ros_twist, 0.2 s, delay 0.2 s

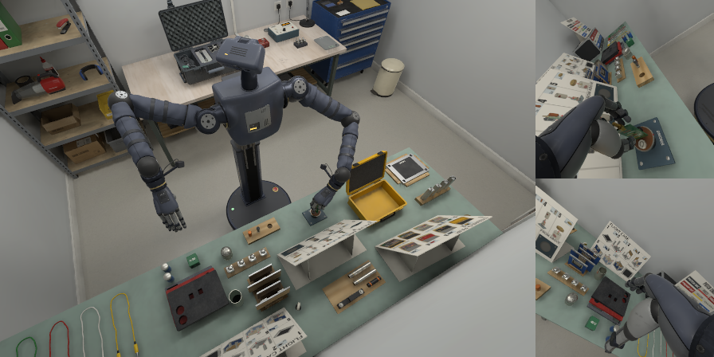R 375 -482 1225, 0 0 -100, 100 0 0, 96, tips 15 -12 123, 21 106 124, 4 106 125, -13 107 122, -28 104 102. L 475 141 923, -1 -6 -100, -19 98 -6, 26, tips 15 -26 124, 24 -67 125, 6 -67 125, -10 -41 62, -22 -40 56. Base. Camera 972 -372 2153, -51 24 -82, 46 89 -3

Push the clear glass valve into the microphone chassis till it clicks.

right_twist: {linear: {x: 0.000, y: 0.000, z: 0.000}, angular: {x: 0.00, y: 0.00, z: 0.00}}
right_gripper: {position: 0.096}
right_thumb: {thumb_x: 0.000, thumb_y: 0.000, thumb_z: 0.000}
right_index: {index_x: 0.000, index_y: 0.000, index_z: 0.000}
right_middle: {middle_x: 0.000, middle_y: 0.000, middle_z: 0.000}
right_ring: {ring_x: 0.000, ring_y: 0.000, ring_z: 0.000}
right_little: {little_x: 0.000, little_y: 0.000, little_z: 0.000}
left_twist: {linear: {x: -0.001, y: -0.001, z: 0.094}, angular: {x: 0.00, y: 0.00, z: 0.00}}
left_gripper: {position: 0.026}
left_thumb: {thumb_x: 0.000, thumb_y: 0.000, thumb_z: 0.000}
left_index: {index_x: 0.000, index_y: 0.000, index_z: 0.000}
left_middle: {middle_x: 0.000, middle_y: 0.000, middle_z: 0.000}
left_ring: {ring_x: 0.000, ring_y: 0.000, ring_z: 0.005}
left_little: {little_x: -0.001, little_y: 0.001, little_z: 0.008}
cmd_vel: {linear: {x: 0.000, y: 0.000}, angular: {z: 0.00}}
